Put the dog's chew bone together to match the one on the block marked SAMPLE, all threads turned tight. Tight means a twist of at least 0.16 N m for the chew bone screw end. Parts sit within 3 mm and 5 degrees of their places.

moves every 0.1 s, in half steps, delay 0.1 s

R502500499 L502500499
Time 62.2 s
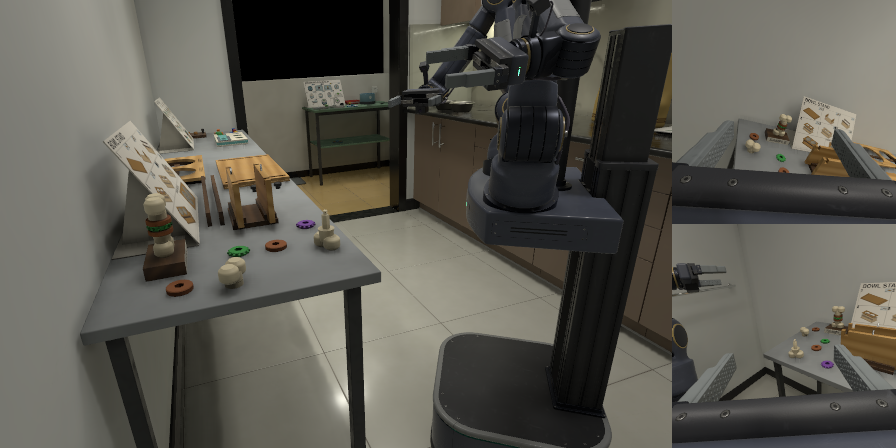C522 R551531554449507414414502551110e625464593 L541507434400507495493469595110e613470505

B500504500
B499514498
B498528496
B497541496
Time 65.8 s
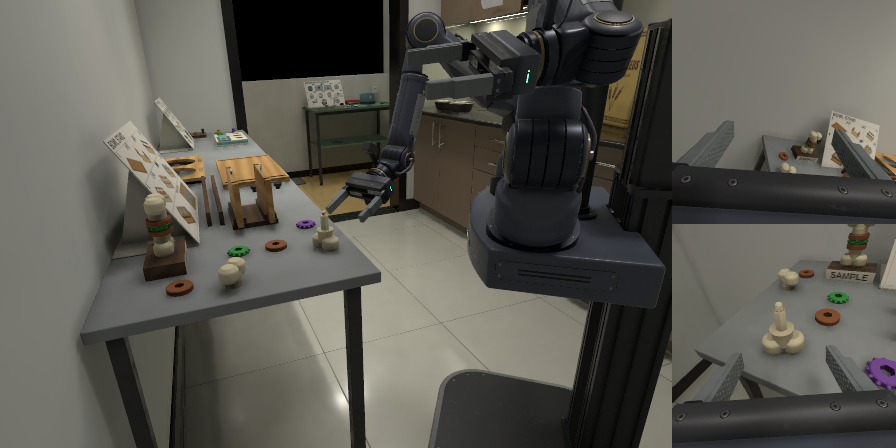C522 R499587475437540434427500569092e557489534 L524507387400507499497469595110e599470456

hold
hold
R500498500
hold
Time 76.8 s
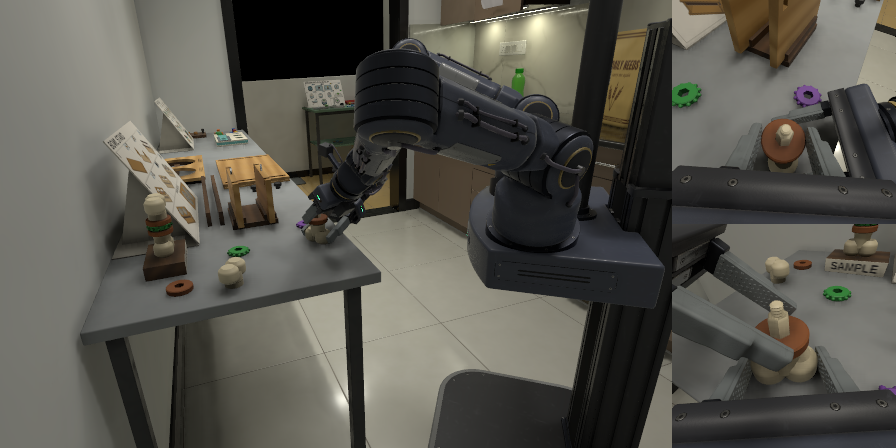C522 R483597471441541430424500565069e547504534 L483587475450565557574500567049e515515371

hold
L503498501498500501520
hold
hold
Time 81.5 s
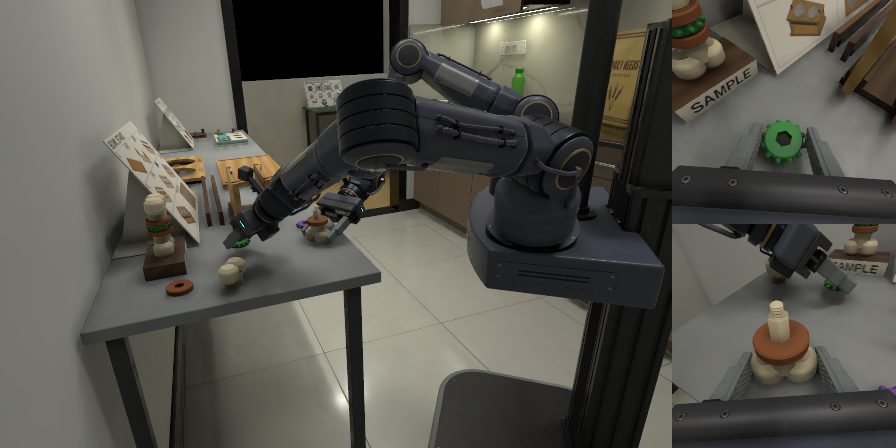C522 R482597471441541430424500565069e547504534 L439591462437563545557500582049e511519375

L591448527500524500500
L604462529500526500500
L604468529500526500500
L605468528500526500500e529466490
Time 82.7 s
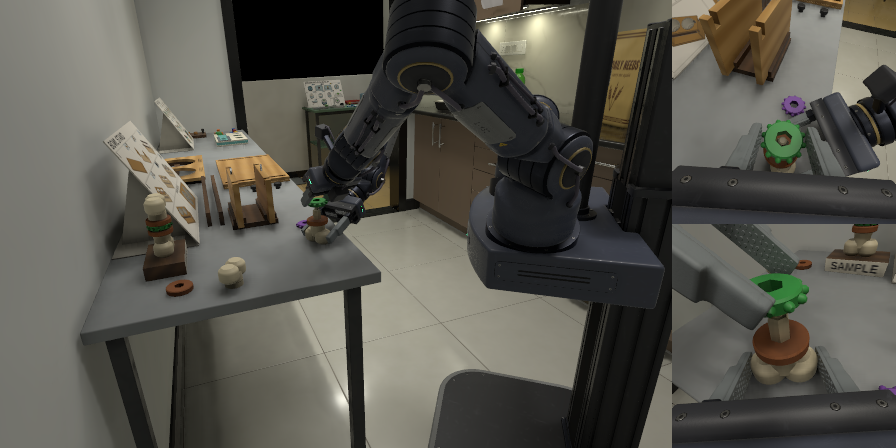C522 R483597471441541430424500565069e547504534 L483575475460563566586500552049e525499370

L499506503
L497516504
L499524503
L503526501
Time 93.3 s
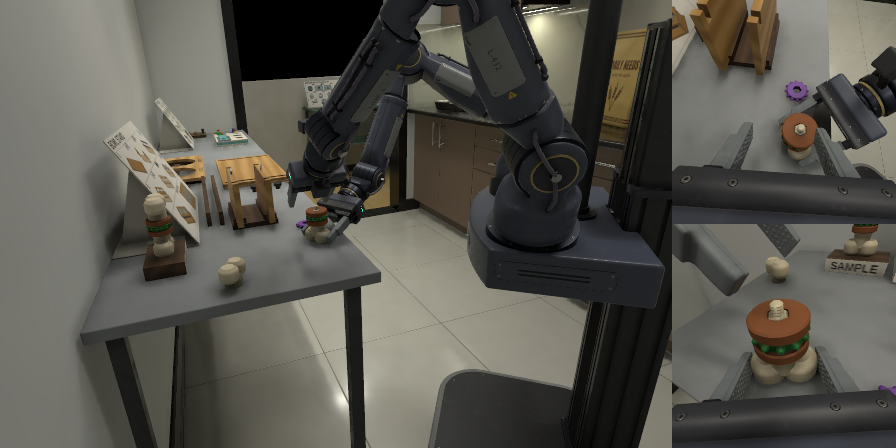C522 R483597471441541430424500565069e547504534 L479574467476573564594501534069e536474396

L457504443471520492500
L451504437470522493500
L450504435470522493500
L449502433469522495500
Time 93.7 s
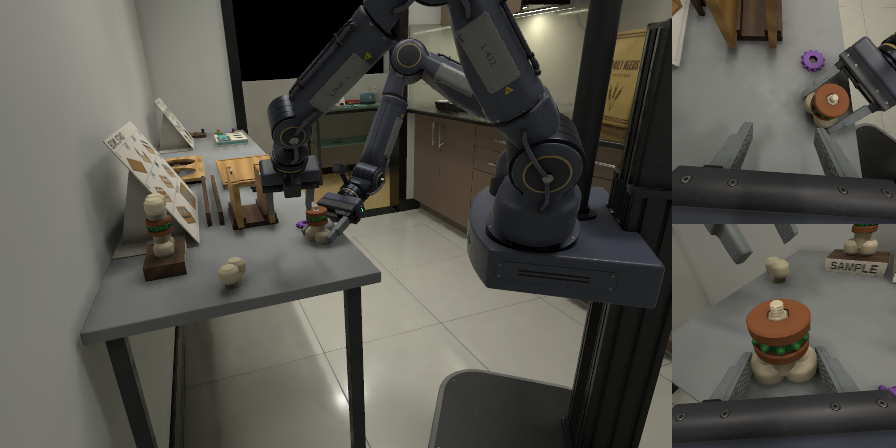C522 R483597471441541430424500565069e547504534 L468574453491587549598500518069e532475406

L450502435469522495500
L449502438470522497500
L449502436469522500500
L449502436470522502500
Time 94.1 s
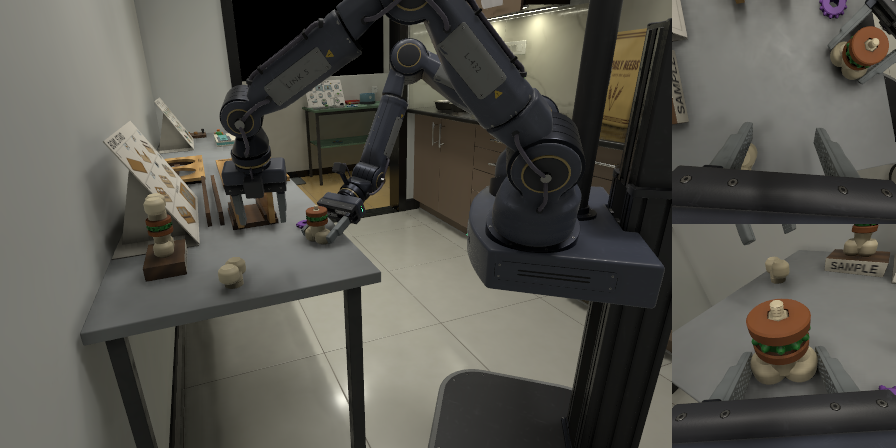C522 R483597471441541430424500565069e547503534 L457575440499595530600500502069e526479410

L450506440470522502500
L451518442469522504500
L463530456473520504500
L480540474479514503500
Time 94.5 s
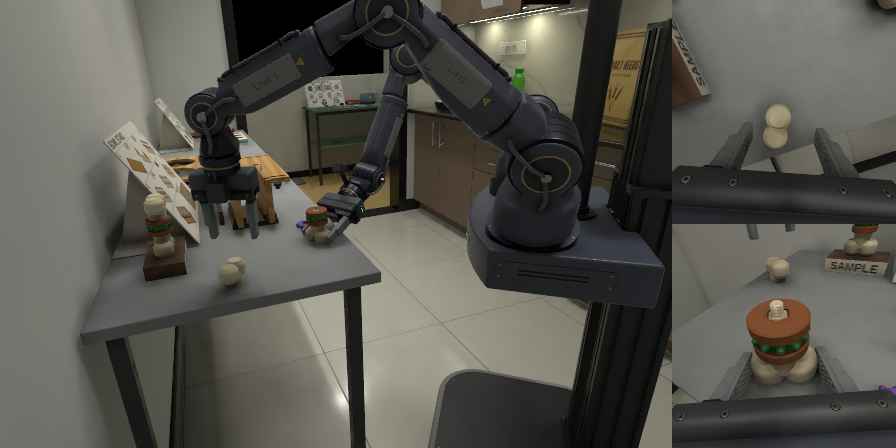C522 R482597471441541430424500565069e547503534 L446579426501600506599500484069e517488416

L495538489488508504500
L502520499495504503500
hold
L503498501
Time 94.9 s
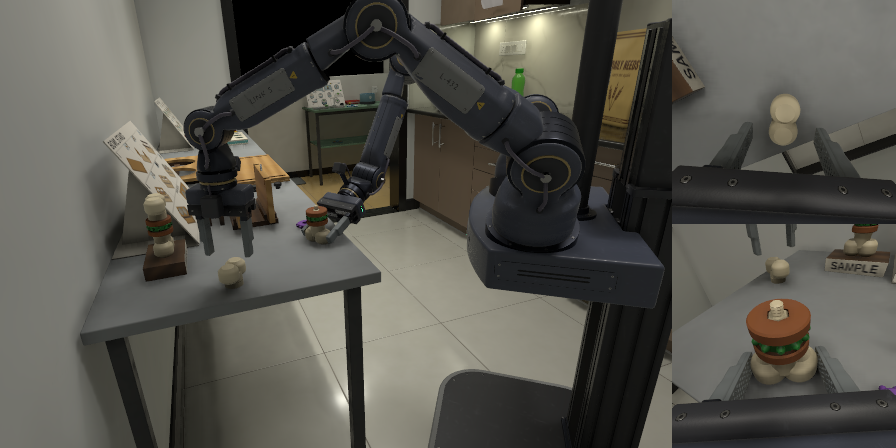C522 R483597471441541430424500565069e547503534 L445585425500600500598500480069e515491418

hold
L503508501500500500494
L503530501
L503548501
L503548501
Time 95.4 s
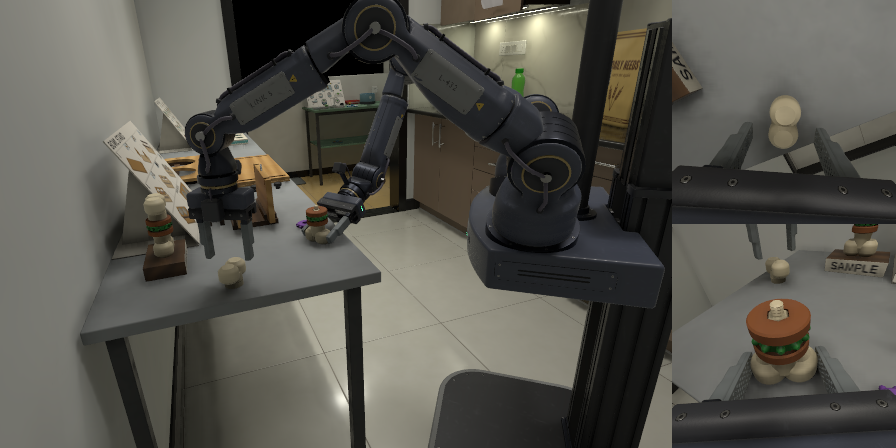C522 R483597471441541430424500565069e547503534 L445589425500600500598500480063e513494419

L504538503
L503516501
hold
hold
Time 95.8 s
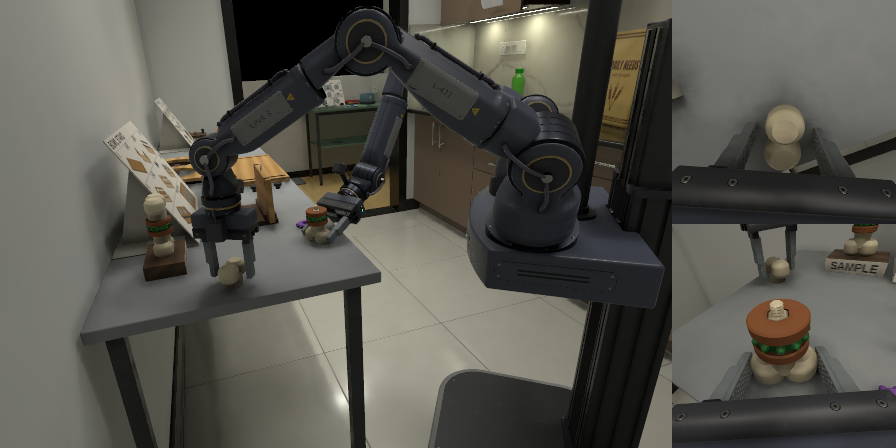C522 R483597471441541430424500565069e547503534 L445596425500600500598500480063e512496419

hold
L501498502500498500460
L501498502500498500460
L502498499500500500460
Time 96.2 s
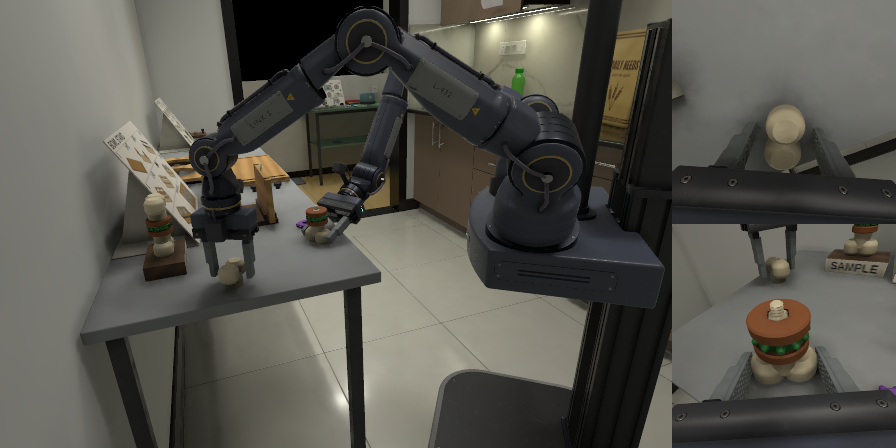C522 R483597471441541430424500565069e547503534 L445596425500600500598500481063e512496420

hold
L503498501501500502460
L503498501501500502461
hold
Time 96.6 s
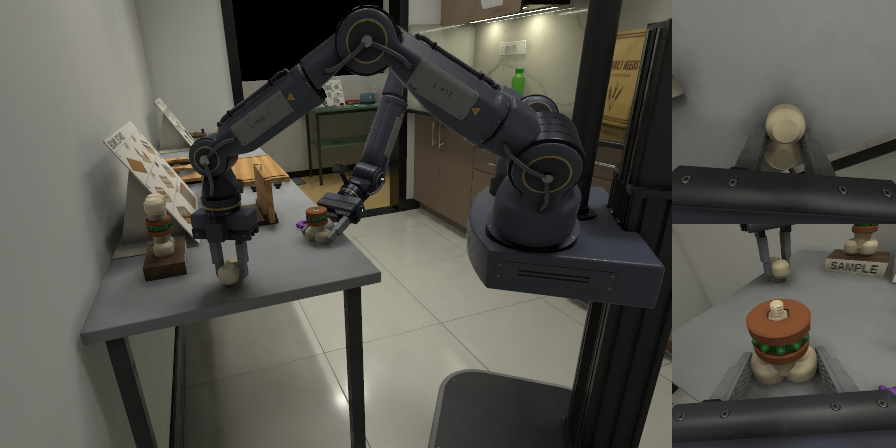C522 R483597471441541430424500565069e547503534 L445596425500600500598500481036e512496419

L503498501
L503488501500498500500
L504466503500494500500
L508444507500486500500
L520430522500474500500
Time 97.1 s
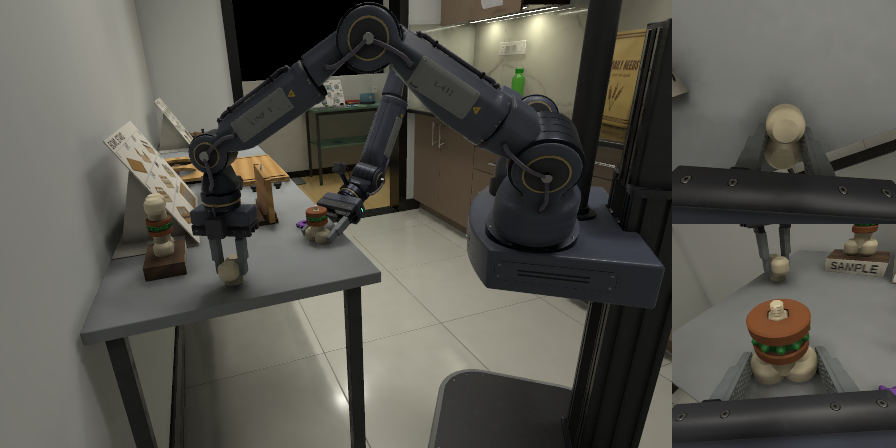C522 R482597471441541430424500565069e547503534 L445593425500600500598500483036e513494419

L532430538500468500500
L543448550499466498500
L550466560499464498500
L553478563500464500500
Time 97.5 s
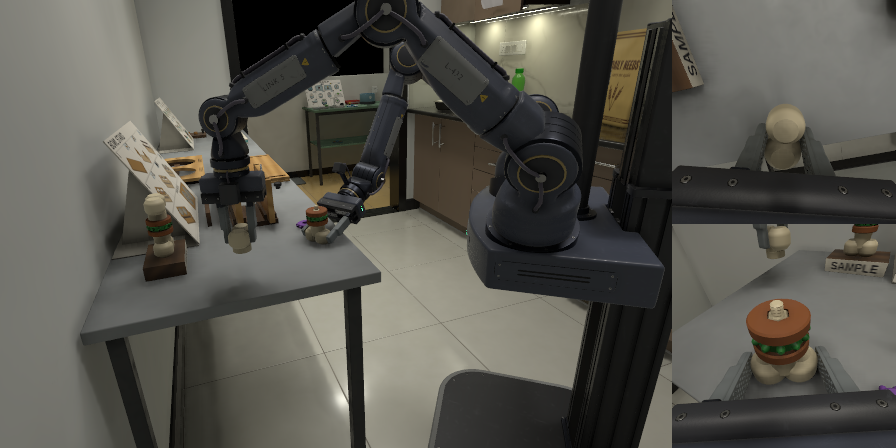C522 R483597471441541430424500565069e547504534 L452579434500600500600500509036e523483425

L554482565500464500500
L555480567500464500500
L555480567500464500500
L554482565500464500500
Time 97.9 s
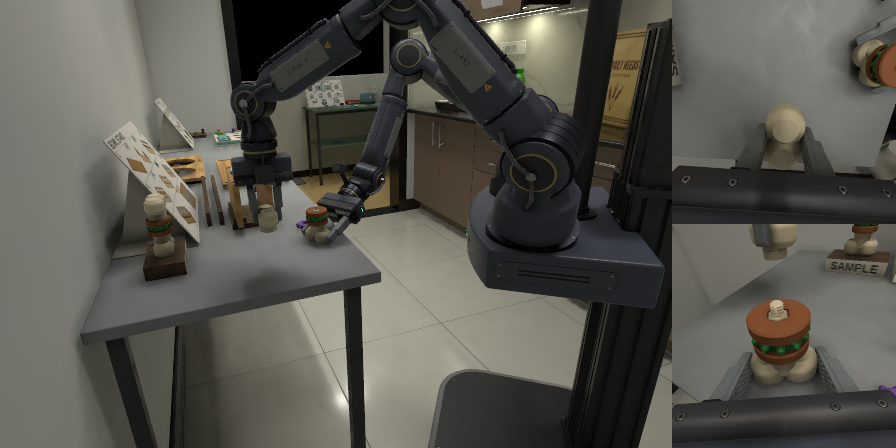C522 R483597471441541430424500565069e547504534 L462575446500600500595500532036e529478431

L554482565500464500500
L555482567500464500500
L553484563500464500500
L553486563500464500500
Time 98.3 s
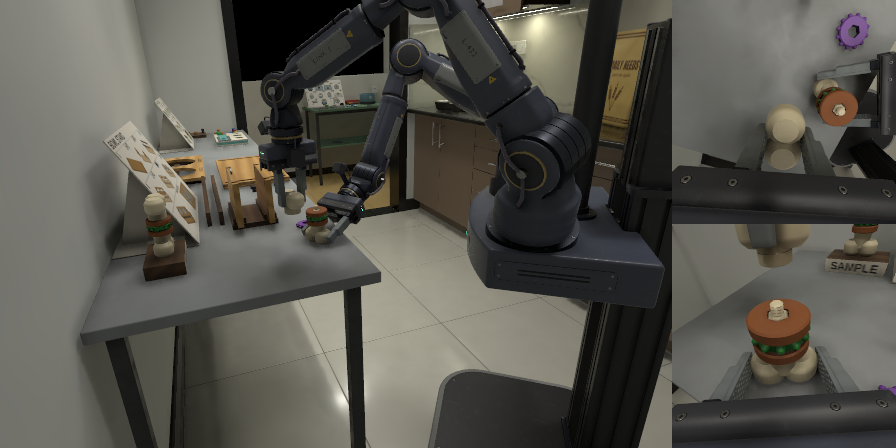C522 R483597471441541430424500565069e547504534 L474572461499600500582500557036e538474438

L547492555500468500500
L535506539501476497500
L518514518502484499500
hold
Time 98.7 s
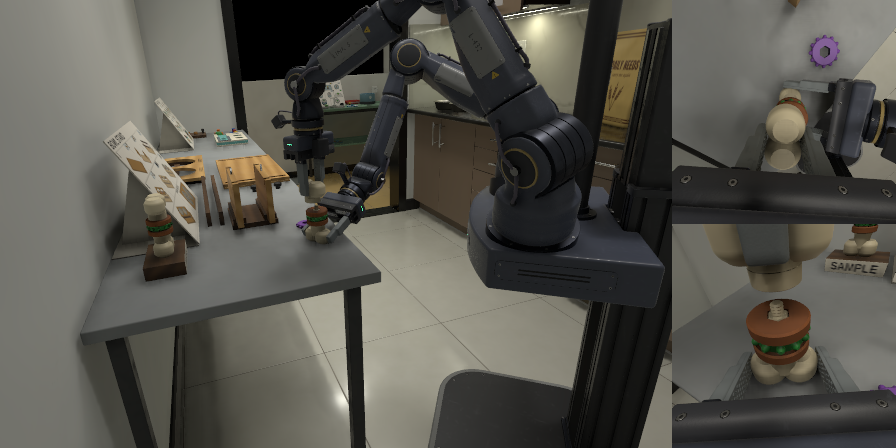C522 R483597472441541430424500565069e547504534 L483571472500600500567500575036e545472445

L503500501500498500500
hold
hold
L504502498e503504510
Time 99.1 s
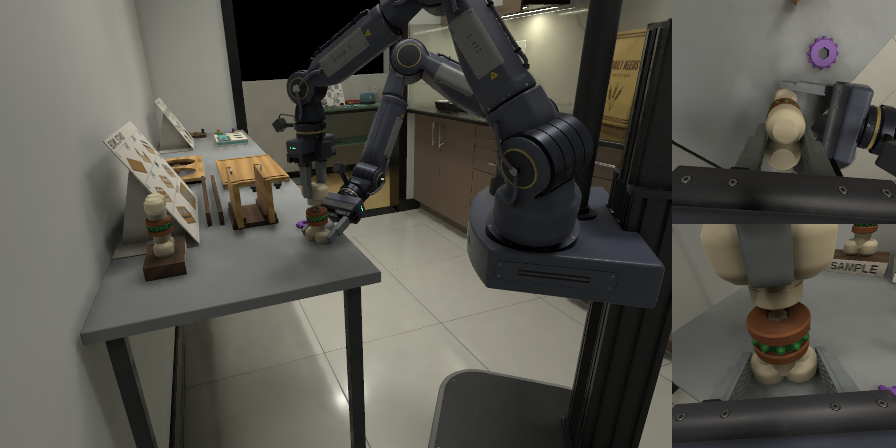C522 R483597471441541430424500565069e547504534 L484572473500600500564500577036e545473446

L504506498e503504516
L504508498e503506514
L503506501e502506513
L502502499
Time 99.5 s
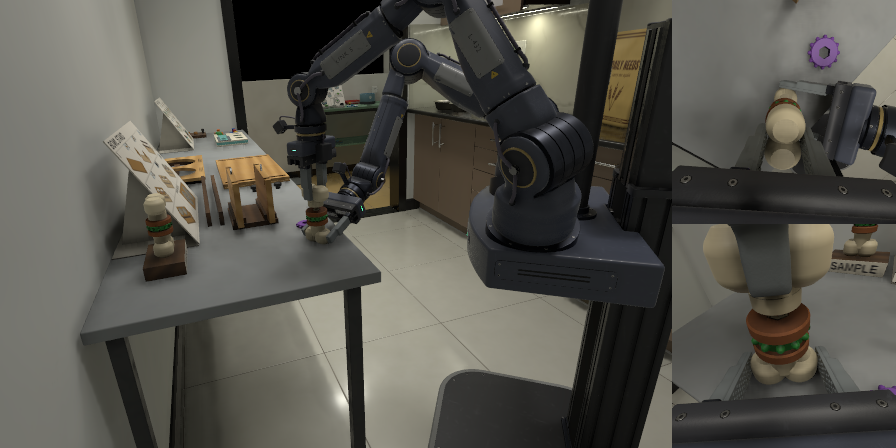C522 R483597471441541430424500565069e547504534 L484574473500600500564500577036e546473448

L502502499
L501502497498504501500
L501502497498510501500
L501502497500528500500
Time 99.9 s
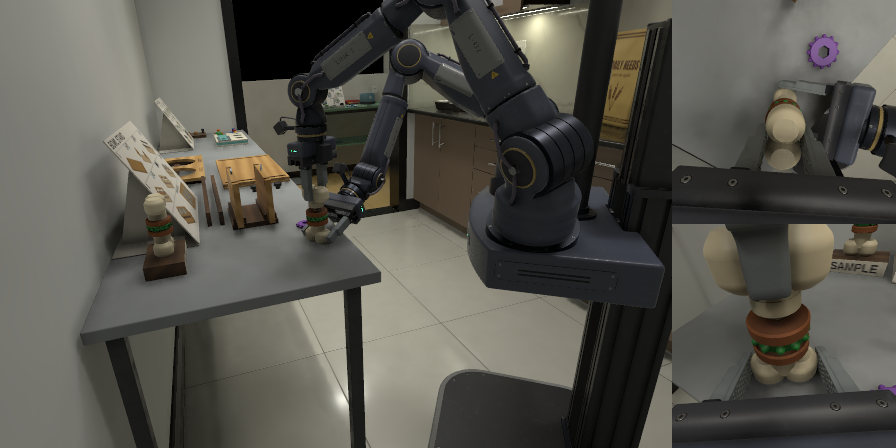C522 R483597472441541430424500565069e547504534 L484574473500600500565500576036e546473449

L501502497500550500500
L501502497498576501500
L501502497499594503500
L501502497500602500500
